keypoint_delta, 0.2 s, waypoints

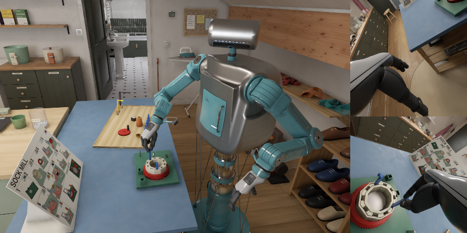R -118 661 936, -2 100 -1, -71 -2 -70, 0, tips 15 36 124, 16 56 125, 7 45 63. L 281 704 661, 12 99 9, 88 -14 46, 96, tips 15 12 123, 21 -106 124, 4 -106 125. Base. Camera 794, 1 45 89, 100 -1 0

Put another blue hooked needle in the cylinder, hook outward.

R500511500t502513496i502488495m500500500 L499500501502499498502500500 B500501500
